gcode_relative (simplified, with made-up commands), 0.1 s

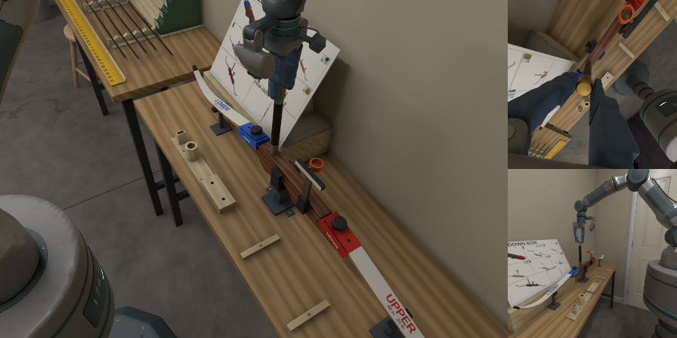R 596 233 352, 0 -1 -100, -78 -63 0, 25. Base. Camera 389 -381 843, 17 63 -76, 97 -23 3

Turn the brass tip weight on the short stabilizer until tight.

G91 G1 X-0.7 Y2.9 Z0.0 A0.1 B0.1 C-12.6 S1.5
